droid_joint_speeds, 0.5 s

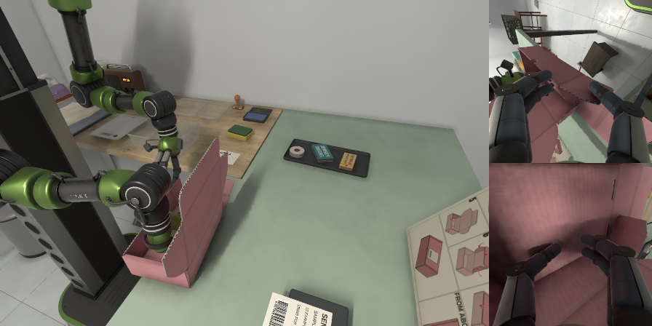R joints -14 6 91 -9 -95 -80, 499 -63 29, 1 53 -85, -7 85 52, 28, tips 0 -22 145, 12 23 147, -12 24 147. L joints -9 -24 122 4 -88 -67, 359 76 74, 27 -70 -67, -8 67 -74, 55, tips 0 37 145, 12 -35 147, -12 -35 146. Torso joints 701. Base. Camera 818 -402 588, -31 74 -59, 93 36 -4

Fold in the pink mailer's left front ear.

[0.00, 0.00, 0.00, 0.00, 0.00, 0.00, 0.72, 0.000, -0.012, 0.004, 0.000, 0.000, 0.000, 0.000, 0.000, 0.000, -0.01, 0.00, 0.00, 0.00, 0.00, 0.01, 0.56, 0.000, 0.000, 0.000, 0.000, 0.000, 0.000, 0.000, 0.000, 0.000, 0.000, 0.000, 0.000, 0.000]
